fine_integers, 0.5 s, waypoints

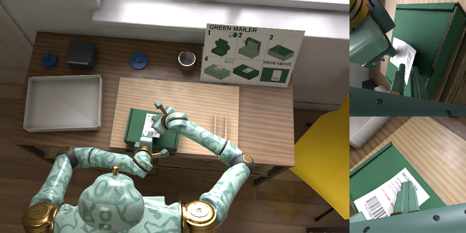R 519 -86 98, 36 48 -80, 80 -60 0, 0. L 431 -67 120, 72 -12 -68, -67 12 -73, 12. Base. Camera 48 -162 1516, 32 -1 -95, -1 -100 0
51857,-8586,9784,-24554,-12198,-8159,0,43095,-6656,12015,-15978,18997,-8233,1215,0,0,0

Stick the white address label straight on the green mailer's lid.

49856,-8270,10463,-24599,-12218,-8081,0,45174,-526,14419,-15918,19072,-8349,3808,-3,-9,-1
